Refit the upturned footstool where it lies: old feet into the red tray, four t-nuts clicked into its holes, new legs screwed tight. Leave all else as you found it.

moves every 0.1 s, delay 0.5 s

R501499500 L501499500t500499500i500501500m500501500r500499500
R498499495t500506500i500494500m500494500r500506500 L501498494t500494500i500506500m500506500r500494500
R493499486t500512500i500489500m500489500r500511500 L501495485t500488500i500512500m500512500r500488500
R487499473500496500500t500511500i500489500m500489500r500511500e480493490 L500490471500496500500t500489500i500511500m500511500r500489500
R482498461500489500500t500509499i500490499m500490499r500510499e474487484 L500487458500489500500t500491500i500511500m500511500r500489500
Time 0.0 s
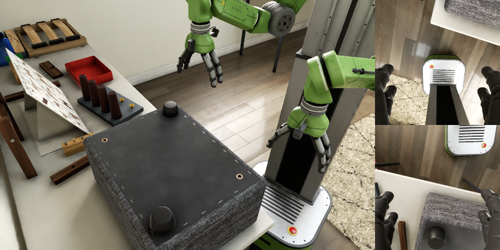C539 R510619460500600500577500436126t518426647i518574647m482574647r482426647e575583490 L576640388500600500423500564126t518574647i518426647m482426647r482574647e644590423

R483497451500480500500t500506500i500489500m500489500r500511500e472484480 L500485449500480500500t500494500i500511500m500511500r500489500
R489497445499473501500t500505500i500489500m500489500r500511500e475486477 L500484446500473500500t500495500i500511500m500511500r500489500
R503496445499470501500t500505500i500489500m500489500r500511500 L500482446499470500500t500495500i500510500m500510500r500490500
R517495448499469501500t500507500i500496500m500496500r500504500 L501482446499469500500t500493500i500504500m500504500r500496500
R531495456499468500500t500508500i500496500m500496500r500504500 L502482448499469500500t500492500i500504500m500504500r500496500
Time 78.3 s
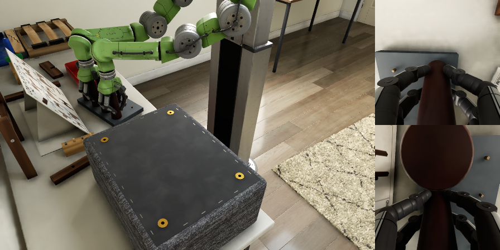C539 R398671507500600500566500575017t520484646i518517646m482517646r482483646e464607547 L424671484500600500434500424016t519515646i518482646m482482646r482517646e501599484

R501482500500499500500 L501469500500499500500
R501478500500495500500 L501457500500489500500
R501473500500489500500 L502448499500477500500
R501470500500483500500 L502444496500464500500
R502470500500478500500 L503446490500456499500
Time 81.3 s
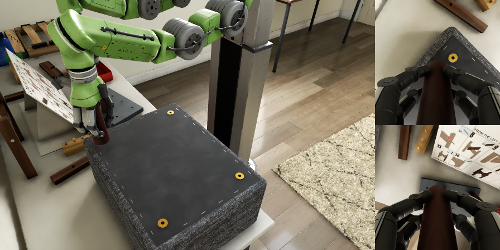C539 R408619479500600500412500548017t519484646i518517646m482517646r482483646e459582531 L441619392500600500525500597017t519515646i518483646m482482646r482517646e497579440

Ri502473487m502473487r502527487 L501498502i502527487m502528486r502474487
Ri502473487m502473487r502527487 Li502527487m502528486r502474487
Ri502473487m502473487r502527487 Li502527487m502528486r502474488
Ri502473487m502473487r502527487 Li502527487m502528486r502474488
Ri502473487m502473487r502527487 Li502527487m502528486r502474488
Ri502473487m502473487r502527487 L501499501i502527487m502528486r502474487 B501503503
Ri502473487m502473487r502527487 Li502527487m502528486r502474487 B505513513
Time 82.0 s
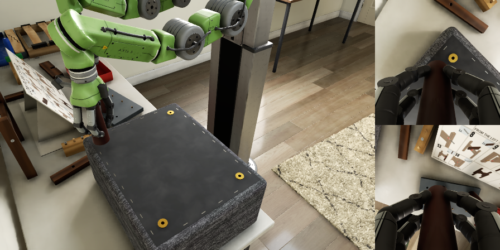C539 R408619479500600500413500548017t519484646i518517646m482517646r482483646e459582532 L441619392500600500525500597017t519515646i518483646m482482646r482517646e497579440

Ri502473487m502473487r502527487 Li502527487m502528486r502474488 B510527527
Ri502473487m502473487r502527487 Li502527487m502528486r502474488 B515541539
R504499492i502473487m502473487r502527487 L505503492i502527487m502528486r502474488 B518550548
Ri502473487m502473488r502527487 Li502527486m502528486r502474487 B520555552
Ri502473487m502473488r502527487 Li502527486m502528486r502474487 B519555553
Ri502473487m502473487r502527487 Li502527487m502528486r502474488 B517549547
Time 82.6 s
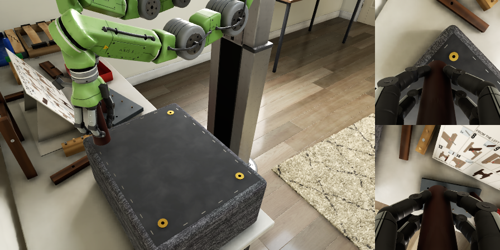C539 R409619475500600499411501546017t519484646i518517646m482517646r482483646e460582523 L444618388500600499523501597017t519515646i518483646m482482646r482517646e502579434

Ri502473487m502473487r502527487 Li502527487m502528486r502474488 B513538538
Ri503473487m503473487r503527487 Li502527487m502528486r502474488 B509525525
Ri503473487m503473487r503527487 Li502527487m502528486r502474488 B504510511
Rt498518492i503473487m503473487r503527487 Li502527487m502528486r502474488
Ri503473487m503473487r503527487 Li502527486m502528486r502474487
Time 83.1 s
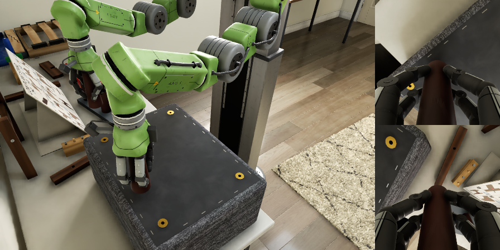C539 R431620424500600501405500530017t519484646i518517646m482517646r482483646e473582483 L481620344500600501506499600017t519515646i518483646m482482646r482517646e530579402

Ri503473487m503473487r503527487 Li502527486m502528486r502474487
Ri503473487m503473487r503527487 Li502527487m502528486r502474488
Ri503473487m503473487r503527487 Li502527487m502528486r502474488
Ri503473487m503473487r503527487 Li502527487m502528486r502474488
Ri503473487m503473487r503527487 Li502527487m502528486r502474487
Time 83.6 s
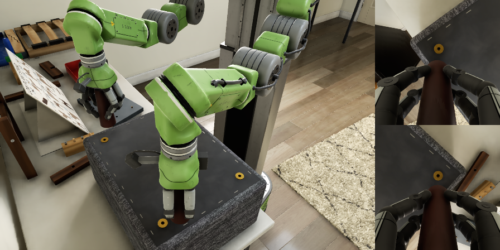C539 R440619411500600500403500524017t519484646i518517646m482517646r482483646e476582474 L495619335500600500500500600017t519515646i518483646m482482646r482517646e537579396

Ri503473487m503473487r503527487 Li502527487m502528486r502474487
Ri503473487m503473487r503527487 Li502527487m502528486r502474488
Ri503473487m503473487r503527487 Li502527487m502528486r502474488
R500500498i503473487m503473487r503527487 L497499501i502527487m502528486r502474487
R500501491i503473487m503473487r503527487 L492501501500499500500i502527487m502528486r502474487
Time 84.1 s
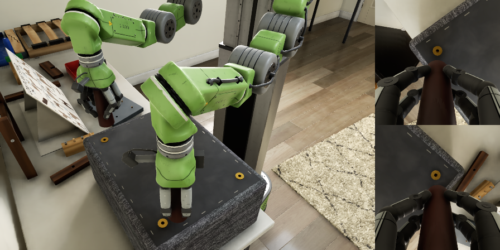C539 R441619410500600500403500524017t519484646i518517646m482517646r482483646e477582474 L495619334500600500500500600017t519515646i518483646m482482646r482517646e537579395

R498502485500499500500i503473487m503473487r503527487e495493487 L486503501500498500500i502527487m502528486r502474487
R497504482i503473487m503473487r503527487e494491485 L481504501500497500500i502527487m502528486r502474488e493497497
R497506484500499500500i503473487m503473487r503527487e495493487 L483505501i502527487m502528486r502474488e492496498
R498507491499499500500i503473487m503473487r503527487 L489506502500498500500i502527487m502528486r502474487
R499506497i503473486m503473487r503527486 L496505502i502527487m502528486r502474487
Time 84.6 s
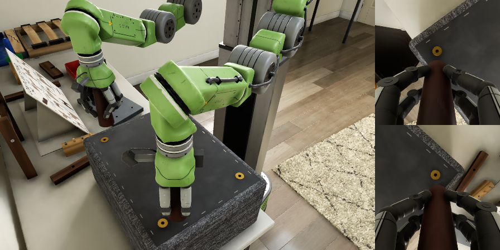C539 R440620410500600500403500524017t519484646i518517646m482517646r482483646e476582473 L494619334500600500499500600017t519515646i518483646m482482646r482517646e536578395

R501505500i503473486m503473487r503527486e500500499 L500506503i502527487m502528486r502474488
R501503502i503473487m503473487r503527487e500498500 L501504502i502527487m502528486r502474488
R501502502i503473487m503473487r503527487 Li502527487m502528486r502474488
Ri503473487m503473487r503527487 L501499501i502527487m502528486r502474488
Ri503473487m503473487r503527487 Li502527487m502528486r502474488
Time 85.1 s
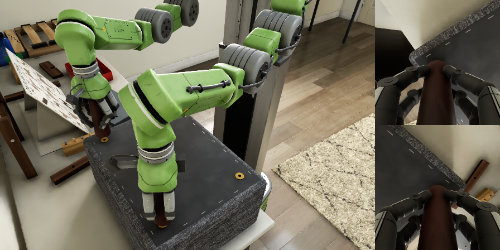C539 R438623402500600500403500523017t519484646i518517646m482517646r482483646e474580468 L486623334500600500495500600017t519515646i518483646m482482646r482517646e532577394

Ri503473487m503473487r503527487 Li502527487m502528486r503474488
Ri503473487m503473487r503527487 Li503527487m502528486r503474488
Ri503473487m503473487r503527487 Li503527487m503528486r503474488
R502498501i503473487m503473487r503527487 L502497502i503527487m503528486r503474488
Ri503473487m503473487r503527487 Li503527487m503528486r503474488
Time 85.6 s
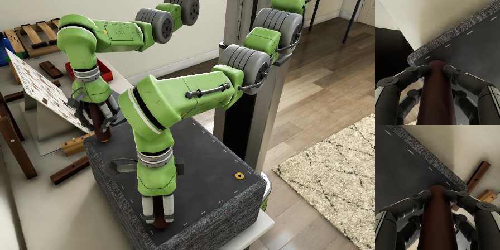C539 R438625402500600500403500523017t519484646i518517646m482517646r482483646e475580468 L486625334500600500495500600017t519515646i518483646m482482646r482517646e532578394

Ri503473487m503473487r503527487 Li503527487m503528486r503474488
Ri503473487m503473487r503527487 Li503527487m503528486r503474488
Ri503473487m503473487r503527487 Li503527487m503529486r503474488
Ri503473487m503473487r503527487 Li503527487m503529486r503474488
Ri503473487m503473487r503527487 L501500501i503527487m503528486r503474488
R500500502i503473487m503473487r503527487 L501501501i503527487m503528486r503473488
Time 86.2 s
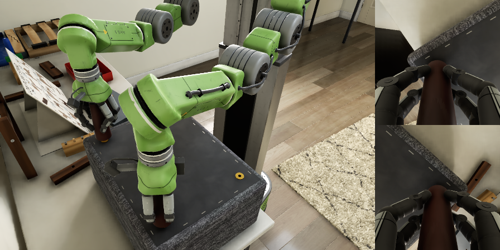C539 R439625401500600500403500523017t519484646i518517646m482517646r482483646e475580468 L486624334500600500495500600017t519515646i518483646m482482646r482517646e532578395

R500502502i503473487m503473487r503527487e500496499 L501502502i503527487m503529486r503473488e499500498
R501503502i503473487m504473487r503527487e500495500 L500502502i503527487m503529486r503473488e499503499
R501503502i503473487m504473487r503527487 L500502502i503527487m503528486r503473487
R501503502i504473487m504473487r503527487 L501502502i503527487m503528486r503473487
R500501501i504473487m504473487r504527486 Li503527487m503529486r503473487
Ri504473487m504473487r504527487 L501500502i503527487m503529486r503473487
Ri504473486m504473487r504527486 Li503527487m503529486r503473487
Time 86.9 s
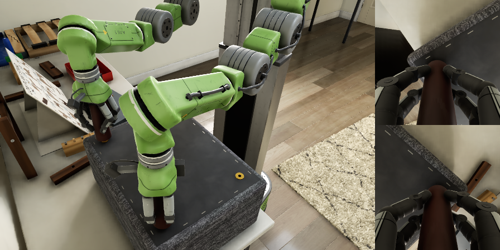C539 R439625402500600500403500523017t519484646i518517646m482517646r482483646e475579469 L486626334500600500495500600017t519515646i518483646m482482646r482517646e532579395

Rt498518492i504473487m504473488r504527487 Li503527487m503529486r503473487
R501498502500504500500i504473487m504473488r504527487 L501499502500504500500i503527487m503529486r503473487
R501499501500524500500i504473487m504473487r504527487 L501500502500525500500i503527487m503529486r503473487
R501500501500547500500i504473487m504473487r504527487 L501500502499547500500t498483493i503527487m503529486r503473487
R500500501500560500500i504473487m504473487r504527487 L502499502499560501500i503527487m503528486r503473487
R500500501500563500500i504473487m504473487r504527487 L501499501500562500500i503527487m503528486r503473487
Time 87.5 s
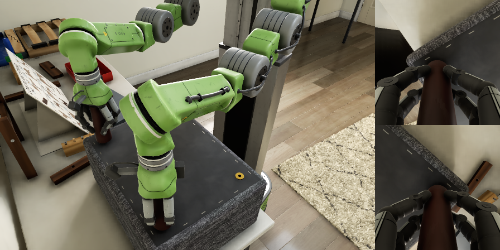C539 R439627402500600500403500523017t519484646i518517646m482517646r482483646e475579469 L486627334500600500495500600017t519515646i518483646m482482646r482517646e532580395

R500500501500563500500i504473487m504473487r504527487 L501499501500563500500i503528486m503528486r503474487
R500500501500562500500i504473487m504473487r504527487 L501499501500563500500t498483492i503527487m503529486r503473487
R500500501500562500500i504473487m504473487r504527487 L501499501500562500500i503527487m503529486r503474487
R500500501500563501500i504473487m504473487r504527487 L501499501500562500500i503527487m503529486r503474487
R500500501500563501500i504473487m504473487r504527487 L501499501500562500500i503527487m503528486r503473487e500489500
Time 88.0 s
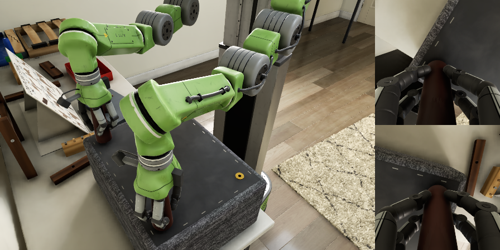C539 R439627402500600500438500578017t519484646i518517646m482517646r482483646e474583468 L486627334499600500559501581017t519515646i518482646m482482646r482517646e533578395

R500500501500563500500i504473487m504473487r504527487e499501498 L501499501500563500500i503527487m503528486r503473487e499493499
R500500501500562500500i504473487m504473487r504527487 L501499501500563500500i503527487m503528486r503474487
R499501501500563500500i504473487m504473487r504527487 L501499501500563500500i503527487m503529486r503473487
R500500501500563500500i504473487m504473487r504527487 L501499502500562500500i503527487m503529486r503474487
R500500501500562500500i504473487m504473487r504527487 L501499502500562500500i503527487m503528486r503473487
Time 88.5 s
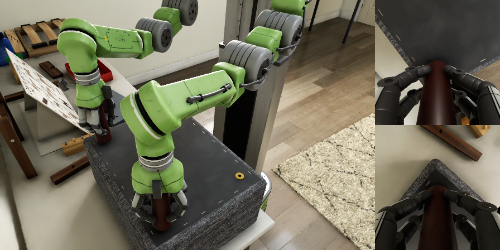C539 R439627402500600500544500590017t519484646i518517646m482517646r482483646e474588466 L486627334500600500598500483017t519515646i518483646m482482646r482517646e533574395

R500500502500562500500i504473487m504473487r504527487 L501499502500563500500i503527487m503528486r503473487
R500500502500563500500i504473487m504473487r504527487 L501499502500563500500i503527487m503528486r503473487e500487500
R500500502500563500500i504473487m504473487r504527487 L501499502500563500500i503527487m503528486r503473487
R500500502500563500500i504473487m504473487r504527487 L501499502500563500500i503527487m503528486r503473487e499495499
R500500502500563500500i504473487m504473487r504527487 L501499502500563500500i503527487m503528486r503473487
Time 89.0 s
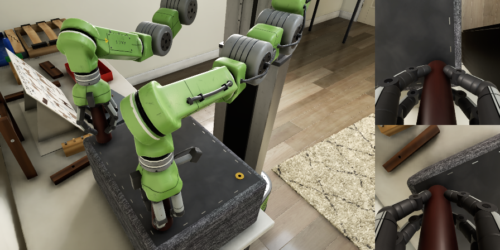C539 R439627402500600500600500499017t519484646i518517646m482517646r482483646e473591466 L486627334500600500527500404017t519516646i518483646m482482646r482517646e533571395

R500500502500563500500i504473487m504473487r504527487 L501499502500563500500i503527487m503528486r503473487e499500499
R500500502500562500500i504473487m504473487r504527487 L501499502500562500500i503527487m503528486r503473487e499502499
R500500502500562500500i504473487m504473487r504527487 L501499502499562500500i503527487m503528486r503473487
R500500502500563500500i504473487m504473487r504527487 L501499502500563500500i503527487m503528486r503473487e499500499
R500501502500563500500t499514494i503479491m503479491r503521491 L501500502500563500500t499487494i503521491m503522490r503479491
